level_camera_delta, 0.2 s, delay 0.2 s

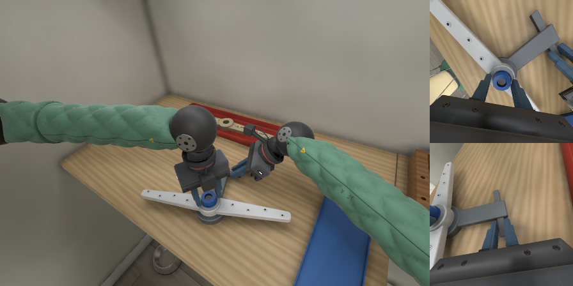R 14 481 429, -70 69 19, 26 0 97, 14. L -62 433 311, 0 100 -1, 93 0 38, 43. Camera 499, -7 64 76, 99 10 0

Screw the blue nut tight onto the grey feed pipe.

R500500500500500500486 L500500499501500501460
